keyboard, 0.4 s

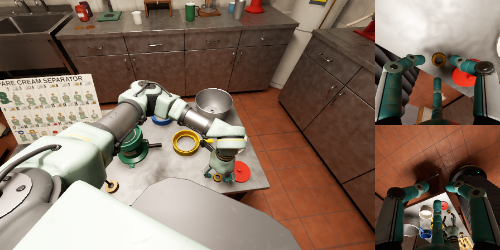R 557 343 197, 0 100 0, -77 0 -64, 37, tips 0 -27 147, 23 13 146, -23 13 146. L 117 598 252, 0 100 0, 25 0 97, 54, tips 0 35 147, 30 -17 147, -30 -18 147. Base. Head 24 50. Camera 1412, 0 77 64, 100 0 0

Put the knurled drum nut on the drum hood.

L> d4 f4 s1 x1
